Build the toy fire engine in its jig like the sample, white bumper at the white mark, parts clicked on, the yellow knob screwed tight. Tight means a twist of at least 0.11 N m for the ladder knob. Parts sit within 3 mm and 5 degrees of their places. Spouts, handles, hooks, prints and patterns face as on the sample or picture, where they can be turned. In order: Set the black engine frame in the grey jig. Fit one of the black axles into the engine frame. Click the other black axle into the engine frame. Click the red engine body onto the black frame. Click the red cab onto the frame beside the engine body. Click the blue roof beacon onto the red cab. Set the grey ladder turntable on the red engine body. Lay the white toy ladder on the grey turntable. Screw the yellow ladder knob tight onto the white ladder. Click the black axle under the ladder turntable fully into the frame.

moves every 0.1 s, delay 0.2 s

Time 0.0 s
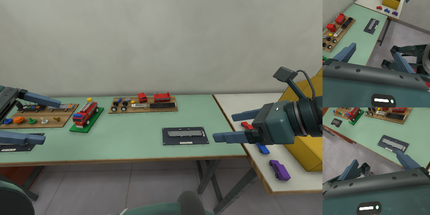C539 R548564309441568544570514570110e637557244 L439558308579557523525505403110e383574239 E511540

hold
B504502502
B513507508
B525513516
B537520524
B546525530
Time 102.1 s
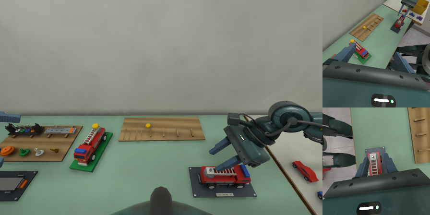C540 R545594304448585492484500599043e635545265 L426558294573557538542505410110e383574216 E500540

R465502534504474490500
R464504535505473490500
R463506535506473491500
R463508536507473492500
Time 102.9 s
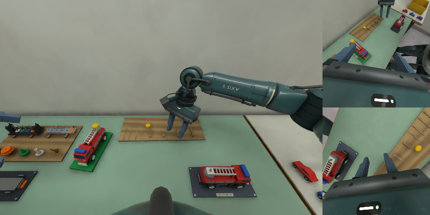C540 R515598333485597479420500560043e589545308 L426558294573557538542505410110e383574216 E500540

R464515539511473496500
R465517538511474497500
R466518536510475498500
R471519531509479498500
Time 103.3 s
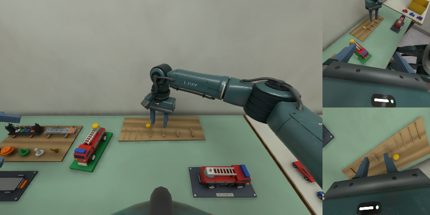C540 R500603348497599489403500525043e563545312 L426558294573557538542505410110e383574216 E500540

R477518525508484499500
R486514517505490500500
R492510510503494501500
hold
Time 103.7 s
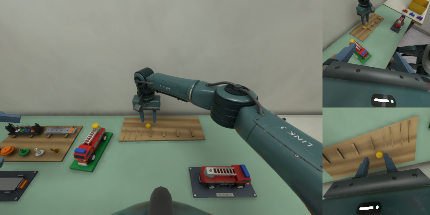C540 R490610359501600498400501501043e545547309 L426558294573557538542505410110e383574216 E500540

R499502501501499500500
hold
hold
hold
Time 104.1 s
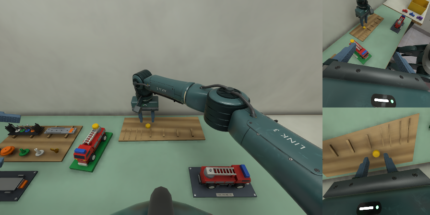C540 R489611360500600500400500498043e543548309 L426558294573557538542505410110e383574216 E500540

R501504501
R501508502
R501513502
R500517502
R500518501
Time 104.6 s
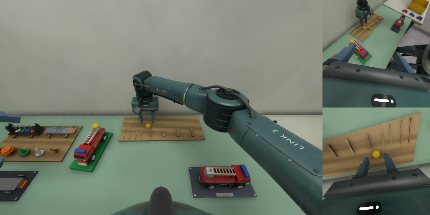C540 R489614360500600500400500498043e542549308 L426558294573557538542505410110e383574216 E500540

R500517501
R501511501
R500507500
hold
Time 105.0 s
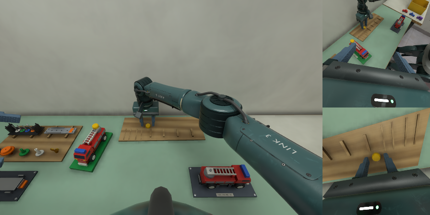C540 R489621361500600500400500498043e540553307 L426558294573557538542505410110e383574216 E500540

hold
hold
R500500500500501501471
hold
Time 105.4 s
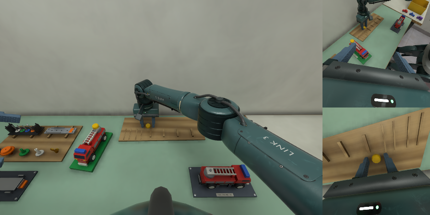C540 R489622361500600500400500498043e540553307 L426558294573557538542505410110e383574216 E500540

R500500500500500500500
hold
hold
hold
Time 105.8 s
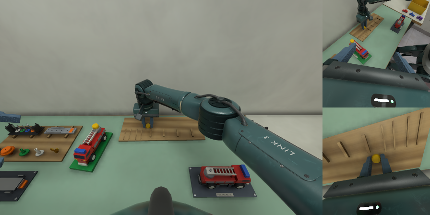C540 R489622361500600500400500499025e540553307 L426558294573557538542505410110e383574216 E500540

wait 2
R501496499
R502492498500499500500
R507486493500496500500
R513482485500493500500
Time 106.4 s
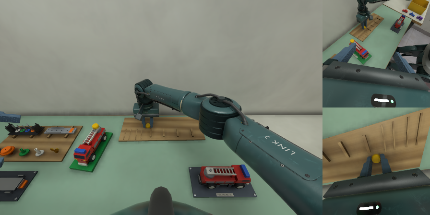C540 R490620360500600500400500498025e542552308 L426558294573557538542505410110e383574216 E500540

R522478476500489500500
R529477467500485500500
R533478462499482500500
R535480459499481500500
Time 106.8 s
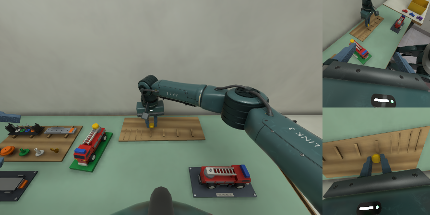C540 R498612351500600501401500483025e562547312 L426558294573557538542505410110e383574216 E500540

R536481458499480500500
R536482458499480499500
R537483457499479499500
R536484458499480499500
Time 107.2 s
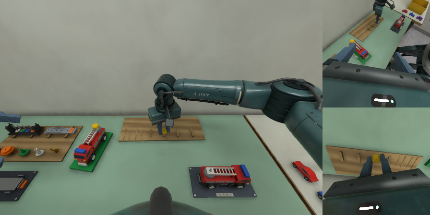C540 R513603334499600501410500456025e584542309 L426558294573557538542505410110e383574216 E500540

R537484458499480499500e543488483
R537484457499480499500e542489479
R537486458499480499500e539489477
R535488459499480499500
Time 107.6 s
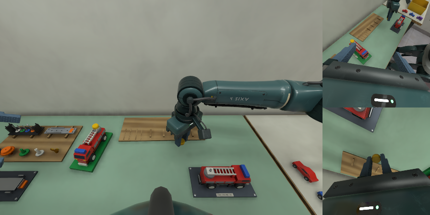C540 R528597316500600501426500433025e602538302 L426558294573557538542505410110e383574216 E500540

R531490464499482500500
R527493469499485500500
R520496478499490499500
R512499487499494499500
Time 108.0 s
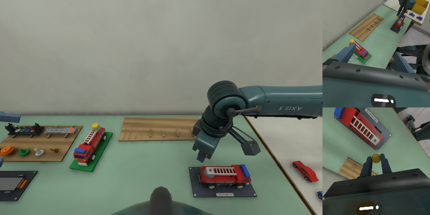C540 R541592301499600501445500416025e616535292 L426557294573557538542505410110e383574216 E500540

R505500494
hold
R500500500500500500500
hold
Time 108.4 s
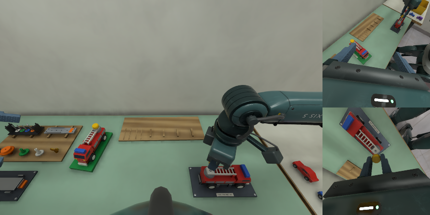C540 R545592297500600500450500413025e619535289 L426557294573557538542505410110e383574216 E500540

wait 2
R502501500500500501500
R503502500
R503504500
R501507500
R500511500
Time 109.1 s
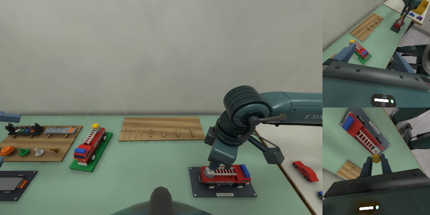C540 R545592297499600500450499413025e620536288 L426557294573557538542505410110e383574216 E500540

R500513500
R500514500
R500514500
R500512500
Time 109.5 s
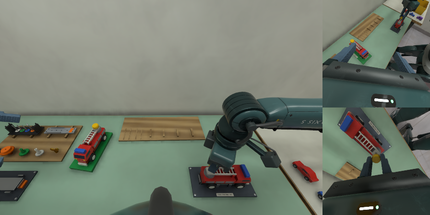C540 R546597297499600500450499413025e620538288 L426557294573557538542505410110e383574216 E500540

R500509500
R500505500
hold
hold
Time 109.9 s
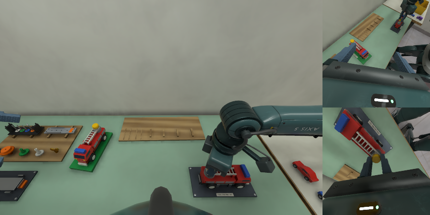C540 R545601297499600500450499413025e620540288 L426557294573557538542505410110e383574216 E500540

R501501500501516500500
R501501500501534500500
R501501501500548500500e500501500
R501501501500555500500
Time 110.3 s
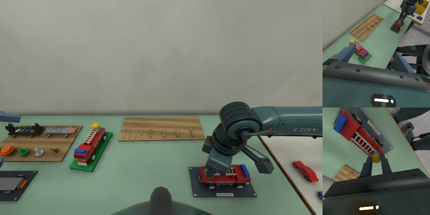C540 R546601297499600501438500422025e620541288 L426557294573557538542505410110e383574216 E500540

R501501501500559500500
R501501500501560500500e501502500
R501501500501560500500
R501501500500559500500
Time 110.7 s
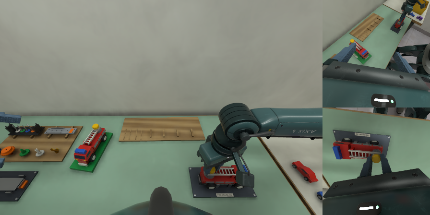C540 R546602298500600500401500488025e620542288 L426558294573557538542505410110e383575216 E500540

R501501500500559500500
R501501500500559500500e501503500
R501501500500559500500
R501501500500560500500
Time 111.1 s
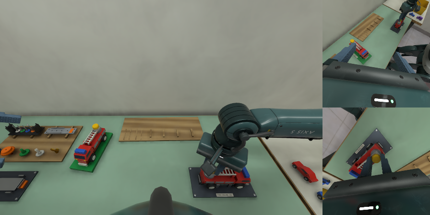C540 R546602298500600501425500567025e620544288 L426558294573557538542505410110e383575216 E500540

R501501499501560500500e500501500
R501501499501559500500
R501501499500559500500
R501501500500559500500
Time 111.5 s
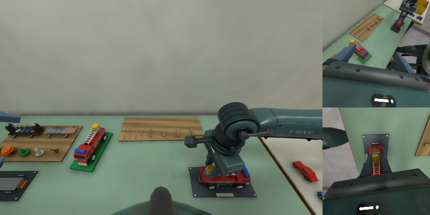C540 R546602297501600500501500600025e620544288 L426558294573557538542505410110e383574216 E500540

R501501500500560500500
R501501500500559500500e502501499
R501501500500560500500
R501501500500559500500
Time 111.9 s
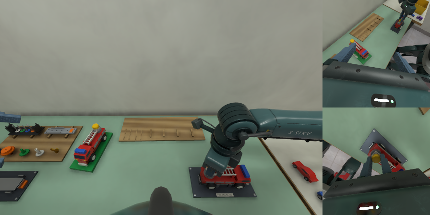C540 R546602297501600499576500565025e620546288 L426558294573557538542505410110e383574216 E500540

R501501499500559500500
R501501499500559500500
R501501500500560500500e500502499
R500501500500560500500
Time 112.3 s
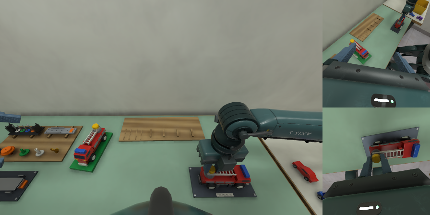C540 R546602297500600499599500487025e620548287 L426558294573557538542505410110e383574216 E500540

R500501500500559500500
R501501500500558500500
R501501500500553500500e500502499
R501501500500543500500
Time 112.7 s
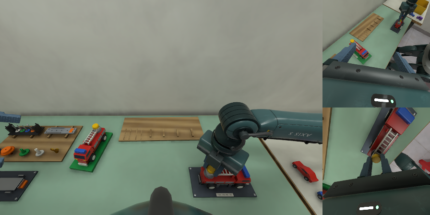C540 R545602297499600499556500417025e620549287 L426558294573557538542505410110e383574216 E500540

R501501500500525500500
R501501500500510500500
hold
hold
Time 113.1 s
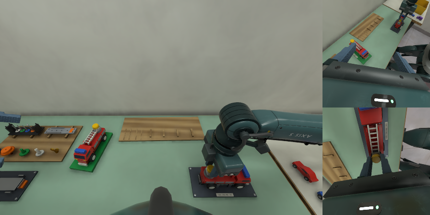C540 R545602297499600499508500400025e620550287 L426558294573557538542505410110e383574216 E500540

R501501500500499500510
R501501500500499500509
hold
hold
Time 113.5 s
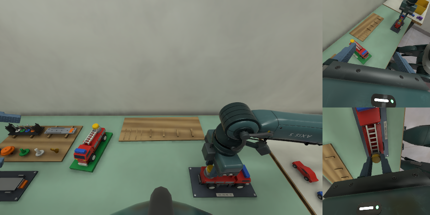C540 R546602297499600499507499400033e621550286 L426558294573557538542505410110e383574216 E500540

R499499500500497500500
R500499500500484500500
R500500500500469500500
R500500500500455499500
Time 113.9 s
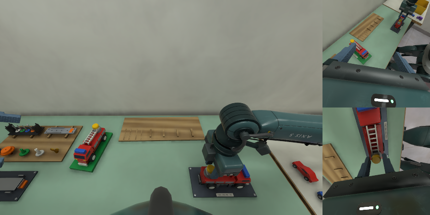C540 R545602297499600499511499401034e620550287 L426558294573557538542505410110e383574216 E500540

R500500500500447499500e498495503
R500500500500444500500
R500500500500444500500
R501500500500443500500
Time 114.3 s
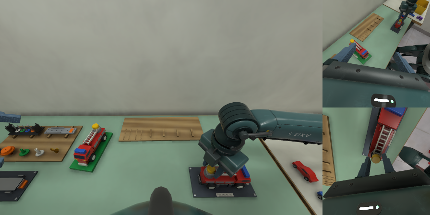C540 R546602297500600499570499428034e620548287 L426558294573557538542505410110e383574216 E500540

R500500500500443500500
R500500500500443500500e500495501
R500500500500443500500
R500500500500443500500
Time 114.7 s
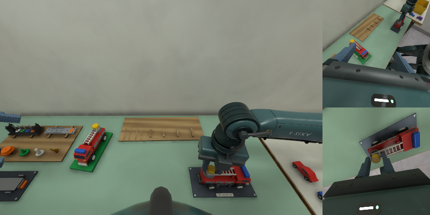C540 R546602297500600499600500501034e620547288 L426558294573557538542505410110e383574216 E500540

R500500500500444500500
R500500500500443500500e500494501
R500500500500443500500
R500500500500443499500
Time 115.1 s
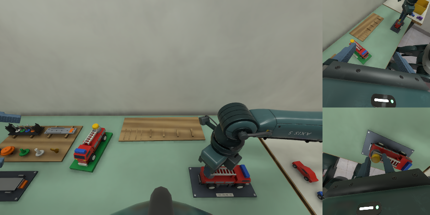C540 R546602297501600499568500573034e620546288 L426558294573557538542505410110e383574216 E500540

R500500500500443500500
R500500501500444500500
R500500501500443500500
R500500500500443500500e500494500
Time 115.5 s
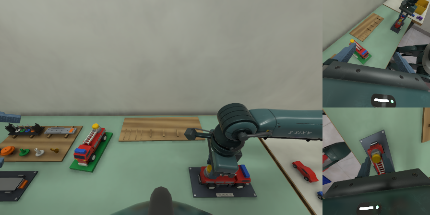C540 R546602297501600500493500600034e620545288 L426558294573557538542505410110e383574216 E500540

R500500500500443500500
R500500500500443499500
R500500500500443499500
R500500500500444500500
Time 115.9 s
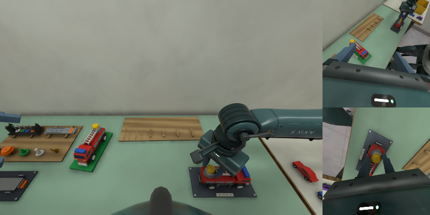C540 R546602298500600501422500563034e620543288 L426558294573557538542505410110e383574216 E500540

R500500500500444500500e501496499
R500500500500443500500
R500500500500444499500
R500500500500444499500
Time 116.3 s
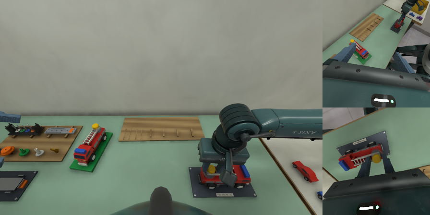C540 R546602297499600501401500487034e620542288 L426558294573557538542505410110e383574216 E500540

R500500500500444499500e500494501
R500500500500450500500
R500500500500458500487
R500500500500476500500
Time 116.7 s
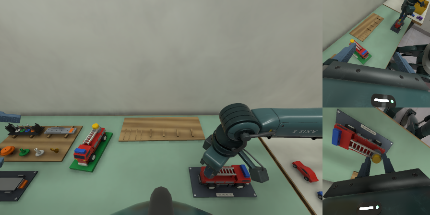C540 R546602297499600501440500420034e620540288 L426558294573557538542505410110e383574216 E500540

R500500500500491500500
hold
R500500500500500500500
R500500500500500500496
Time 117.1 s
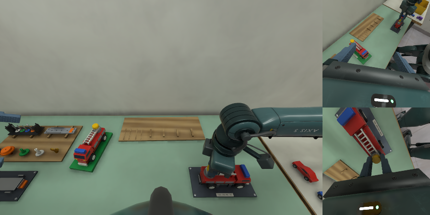C540 R546602297499600500466500406024e620540288 L426558294573557538542505410110e383574216 E500540

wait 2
R500500500500516500500
R500500500500533500500
R500500500500546500500
R500500500500553500500
R500500500500556501500e500499500
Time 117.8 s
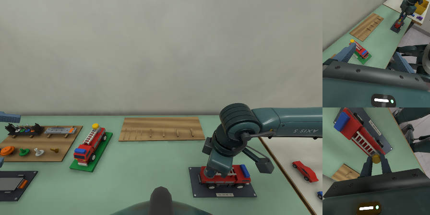C540 R546602297499600501440500420024e620541288 L426558294573557538542505410110e383574216 E500540

R500500500500556501500
R500500500500557501500
R500501500500557501500
R501501500500557501500
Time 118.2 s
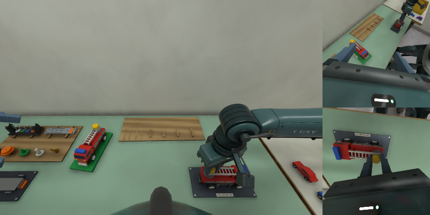C540 R546602297500600501401500487024e620542288 L426558294573557538542505410110e383574216 E500540

R501500500500557501500
R501501500500557501500e501501499
R501501500500557500500
R501501500500556500500
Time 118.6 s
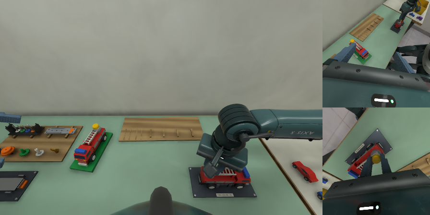C540 R546602297500600501423500564024e620544288 L426558294573557538542505410110e383574216 E500540

R501501500500557500500
R502500500500558500500
R502501500500557500500e501501499
R502501500500557500500
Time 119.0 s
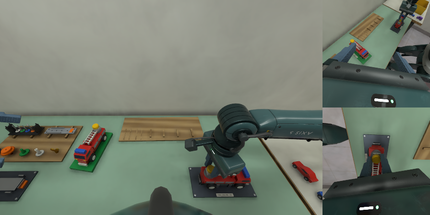C540 R545602297501600500493500600025e620545288 L426558294573557538542505410110e383574216 E500540

R502501500500557499500
R502501500500557500500
R501501500500558500500
R501501499500557500500e501501499
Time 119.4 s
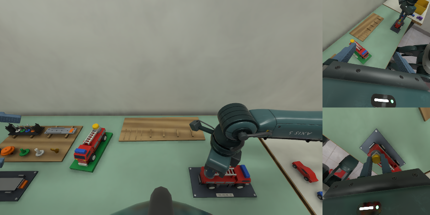C540 R545603297500600499568500574025e620546288 L426558294573557538542505410110e383574216 E500540

R501501499500556500500
R501501499500557500500
R501501499499557500500
R501501500499557500500
